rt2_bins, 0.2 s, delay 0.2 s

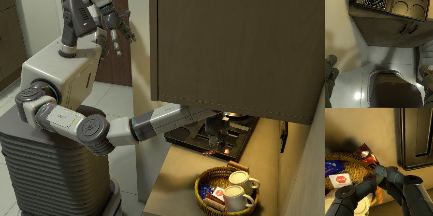R 788 -220 984, 18 3 -98, 29 95 8, 0, tips 0 -1 146, 12 2 146, -12 2 147. L 330 124 1155, 42 0 -91, 0 -100 0, 126, tips 0 75 145, 12 -74 147, -12 -74 147. Camera 859 -1149 1751, -23 80 -55, 96 28 0

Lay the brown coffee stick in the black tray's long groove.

0 121 153 121 128 125 112 255 128 128 128 128 128 128 128 128 128 128 128 128 128 128 128 0 128 128 128 128 128 128 128 128 128
